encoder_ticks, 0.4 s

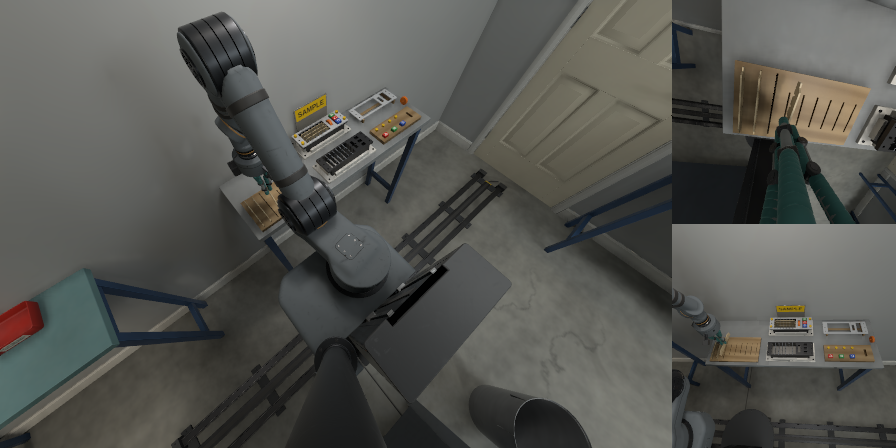R joints -7 7 32 127 -5 25 -61, 515 25 92, 1 0 -100, 81 -59 0, 7. Torso joints 864. Base. Camera -15 131 799, 32 -27 -91, -64 -77 0
1963,2128,2408,3491,1987,2327,1358,7,864,0,0,2048

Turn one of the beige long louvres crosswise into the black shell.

2023,2186,2408,3469,1969,2357,1439,0,864,0,0,2048
